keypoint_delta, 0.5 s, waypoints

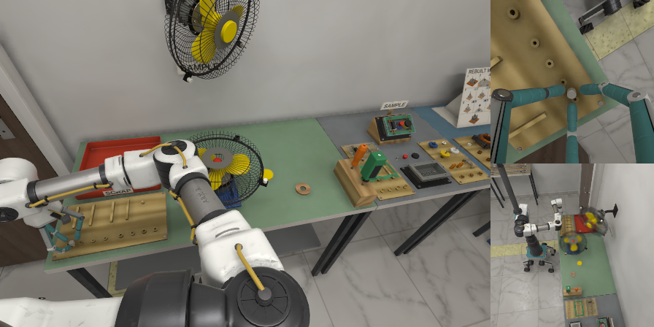R -495 759 373, 0 100 -1, -76 0 -65, 24, tips 0 -18 199, 16 9 199, -15 9 199. Base. Camera 1601, 4 72 69, 100 -6 0

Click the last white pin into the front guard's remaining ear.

R500509500496500497503500503t500503500i498498500m503498500 B500500500
